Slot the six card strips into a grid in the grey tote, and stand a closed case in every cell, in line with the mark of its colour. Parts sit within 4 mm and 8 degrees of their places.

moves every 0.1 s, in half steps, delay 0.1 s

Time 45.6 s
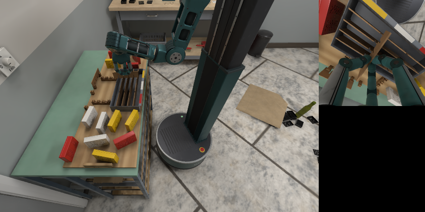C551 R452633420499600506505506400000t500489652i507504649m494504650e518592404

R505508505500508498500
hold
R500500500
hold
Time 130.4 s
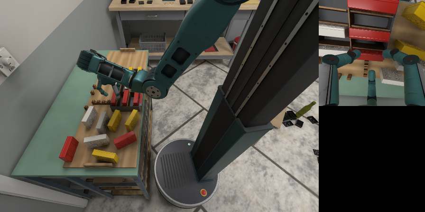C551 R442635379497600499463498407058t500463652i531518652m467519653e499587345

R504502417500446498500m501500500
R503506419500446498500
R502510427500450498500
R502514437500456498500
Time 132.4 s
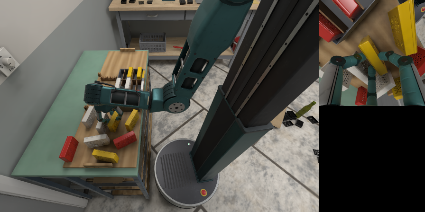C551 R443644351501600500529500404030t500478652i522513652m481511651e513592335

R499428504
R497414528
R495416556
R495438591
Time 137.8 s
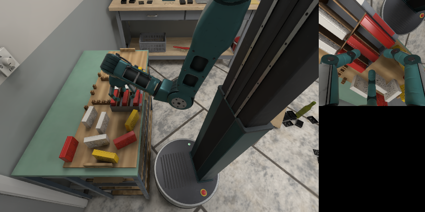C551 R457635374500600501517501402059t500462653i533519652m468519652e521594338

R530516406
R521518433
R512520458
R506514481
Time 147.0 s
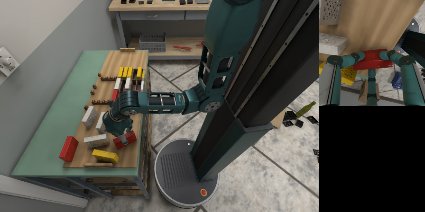C551 R459644326500600500599500488037t500474652i524514653m477513652e541594336

Rt500501499i496497497m505497497
Rm506497496
Rt500506499i494497498m509495497
R500488500t500505499
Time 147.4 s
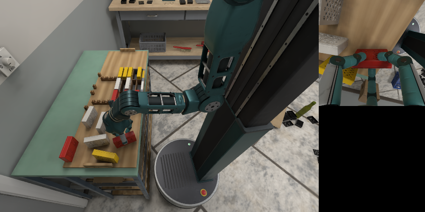C551 R459644326500600500599500488031t500477652i520512651m479512652e541594336

R500472502500502500500m508495498
R498452512500512500500
R495440526500526500500i496498499
R492444541498544500500
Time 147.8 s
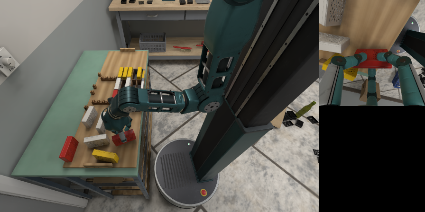C551 R459639327500600500599500484029t500478652i519511652m478513653e540594336

R490454553498556500500
R486464561500564500500
R486472562500564500500
R488478565500564500500i496499499m508494497
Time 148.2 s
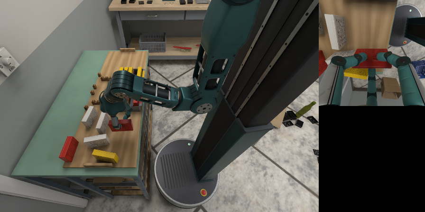C551 R457628338499600499586500448029t500478652i519511652m478512653e534595335

R488482565500564500500i495499499m508494497
R488486563500564500500i495499499m508494497
R488488565500564500500i495499498m508494496
R487492567500566500500i496500498m509494496
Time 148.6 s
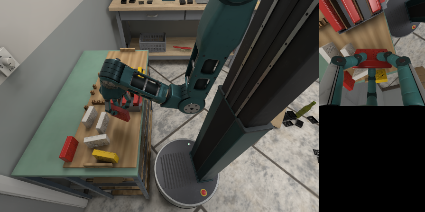C551 R455624351498600498552499415029t500478652i519511653m478512653e525594335

R487494567500564500500i496500498m509494496
R487496567500564500500i496500499m508494496
R487496567502564500500i496500499m508494496
R485498566502562502500i496500499m508494496
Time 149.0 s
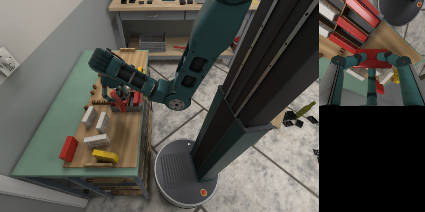C551 R452623366496600498507498400029t500478652i519511652m479512653e514593338

R486502564502560502500i496500499m508494497
R489506555500552500500i496500499m508494497
R491506545500540500500i496500499m508494497
R494508531502526500500i496500499m509494496
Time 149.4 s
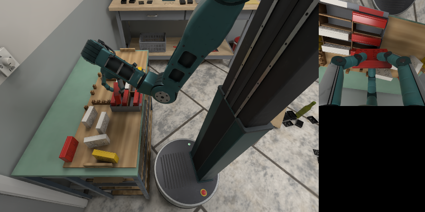C551 R449624379495600500464498407029t500478652i519511652m478512653e504589344

R497508518502516500500i496500499m509494496
R499506506500508500500i496500499m509494496
Ri496500499m508494496
R500500500i496500499m508494496
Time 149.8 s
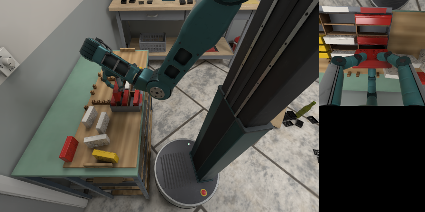C551 R448625384495600501451499413029t500478652i519511652m479512653e502588346

Ri496500499m508494496
R500502500i496500499m508494497
R500510500498502498500i496500499m508494497
R502518498497504495500i496500499m508494497
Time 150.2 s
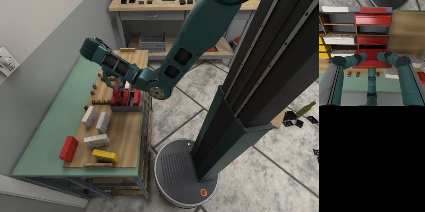C551 R448625384495600501451499413029t500478652i519511652m479512653e502588346

R502524500i496500499m508494496
R500526500i496500499m508494496
R500526500i496501499m508494496
R500526500i496500499m508494497
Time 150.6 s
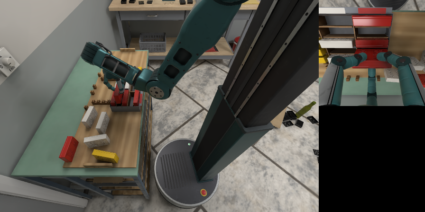C551 R449630384497600500449498414029t500478652i519511652m479512653e501588347

R500530498i496500499m508494497
R500534498i496500499m508494497
R500532500i496501499m508494496
R500524500i495497498m508495497
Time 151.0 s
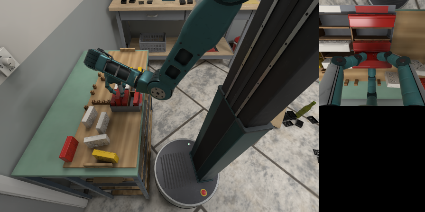C551 R449637384497600500449498414029t500478652i519511652m478512653e503588346

R500514500
hold
hold
R502502500
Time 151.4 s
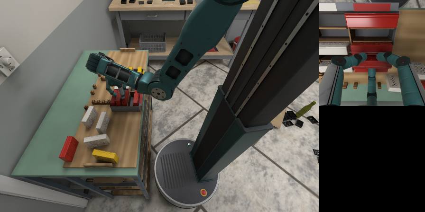C551 R449640384497600500449498414029t500479652i518511652m478513653e503588346

R502500500t500498500i500500499m504498498
Rt500490500i508505500m495503499
R502498500t500485501i514508501m490506500
R502488500t500485501i514508501m489506500
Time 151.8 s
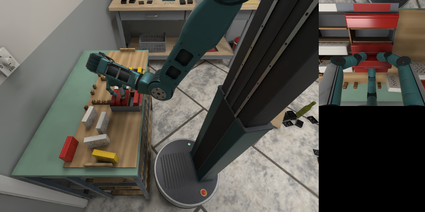C551 R449640384497600500449498414032t500476652i520511652m477513653e503588346

R500478498
R494470491500492500500t500497500i504502500m497502500
R486470477500482500500
R474482456500466500500
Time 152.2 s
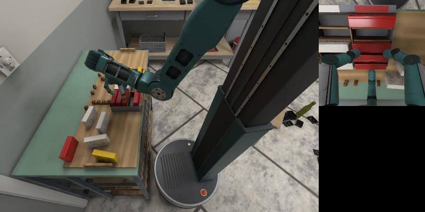C551 R449636383497600500451498413060t500462653i533519653m467519653e503588346

R463494436500450498500
R458500423500440498500
R455504418500438498500
R455506418500436498500
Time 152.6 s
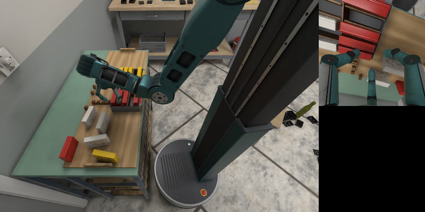C551 R442633371498600500482499402059t500462652i533519653m467519653e503589341

R454510420500438500500
R459514429500444500500
R465516440500454500500
R474518456500466500500
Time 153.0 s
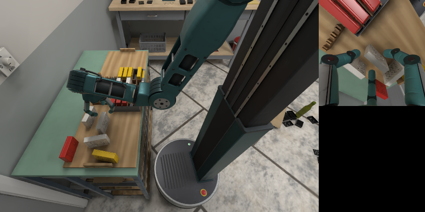C551 R432636354500600500527500404059t500462652i533519653m467519653e502589336

R485522471500478502500
R492514486
R499506496
R500500500
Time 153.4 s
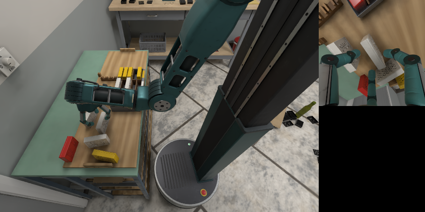C551 R428639347500600500544500410059t500462652i533519653m467519653e501589334

hold
R500502500t500503500i498499500m503498500
R502520500t500508500i493496500m508495500
R502534500t500512500i490494500m511494500
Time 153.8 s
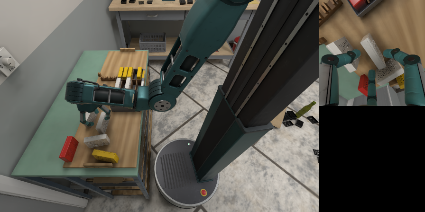C551 R428640347499600500543500410057t500464652i532519652m469518653e502589334

R502526500t500512500i490494500m511494500
Rt500512500i489494500m511494500
Rt500505500i495497500m505497500
R500500500t500501500i498499499m502499499
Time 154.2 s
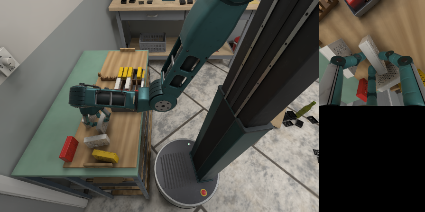C551 R428644347500600500543500410031t500478653i522513653m480511653e502589334

Rt500503498i494496497m505497497
R500500500i493496496m506497497
R500488500t500505498i492495497m506497497
R500474502m506497498
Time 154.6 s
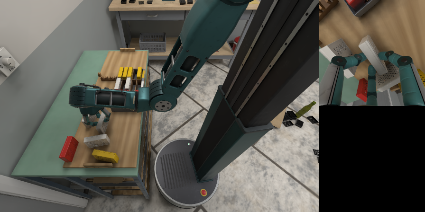C551 R429644347500600500543500410029t500479652i522513653m482510652e502589334

R501454506
R503436515500498498500
R509422538
R516418564
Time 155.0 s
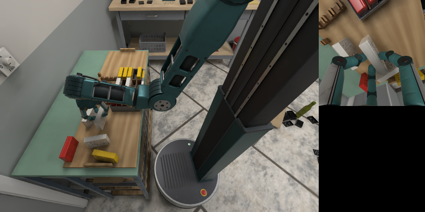C551 R429633350500600500544500410028t500480652i522513653m483510652e502589334

R522430586
R526446599498498498500
R529462605
R530472610500498498500
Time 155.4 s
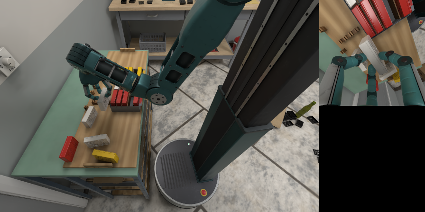C551 R434619368501600499545499411027t500480652i522513653m483510652e501588340

R530484612502498498500
R530494612502498498500
R530508612501496496500
R529518605500496498500
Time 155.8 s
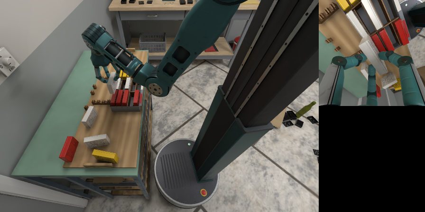C551 R441617392502600500546499411027t500480652i522513653m483510652e501587349

R522526586500496500500
R517532560502496500500
R510530534
R504524513
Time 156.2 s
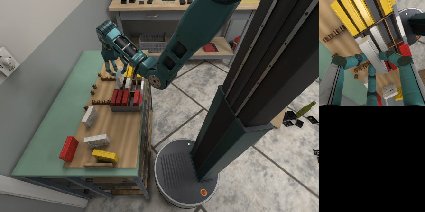C551 R445623409503600499549498413027t500480652i522513653m483510652e502586357

R502514502
hold
hold
hold
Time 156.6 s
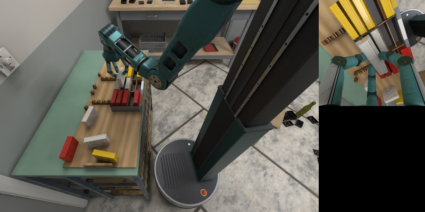C551 R445625410503600500549499413027t500480652i522513653m483510652e503586357

R498510498500500498500
R496520497501502496500
R496526499
R498528500
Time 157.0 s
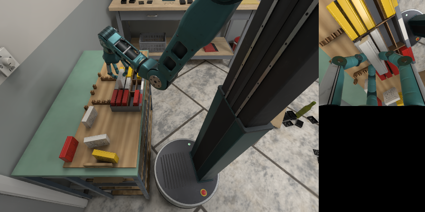C551 R445628410505600500548498412027t500480652i522513653m483510652e503586357

R500530500
R502528500
R502528500
R500530500
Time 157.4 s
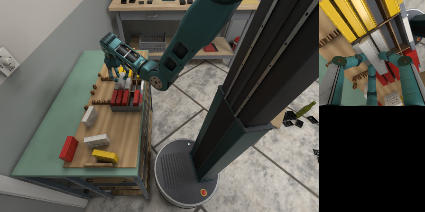C551 R445634410505600500548498412027t500480652i522513653m483510652e503587356

R498528500
R500524500
hold
R500504500
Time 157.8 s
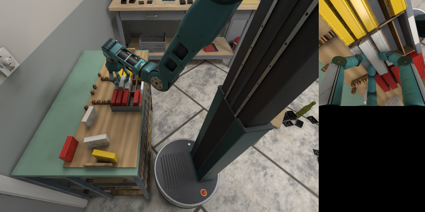C551 R445640410505600500548498412027t500480652i522513653m483510652e504587356

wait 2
R500500500t500501500i494496498m502499499
Rt500493500i500500499m495503500
R498500500t500485501i507504500m487508501
R498498500t500483501i510506500m485509501
